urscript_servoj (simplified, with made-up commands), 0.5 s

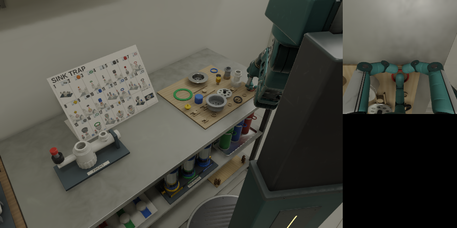R joints 24 27 78 19 -70 151, 560 -175 7, 0 0 -100, -100 -8 0, 12, tips 0 -14 136, 12 7 136, -13 8 136. Torso joints 654. Base. Camera -426 358 783, 73 -7 -68, -11 -99 -2
servoj([0.4171, 0.4753, 1.3656, 0.3347, -1.2256, 2.6314])
rq_move(234)
set_thumb([0.000, -0.014, 0.136])
set_index([0.012, 0.007, 0.136])
set_middle([-0.013, 0.008, 0.136])
set_torso([0.654])
set_base([0.000, 0.000, 0.0000])

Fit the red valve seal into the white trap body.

servoj([0.4146, 0.4726, 1.3627, 0.3301, -1.2161, 2.6293])
rq_move(243)
set_index([0.012, 0.007, 0.137])
set_middle([-0.006, 0.004, 0.136])
set_base([0.000, 0.000, 0.0001])
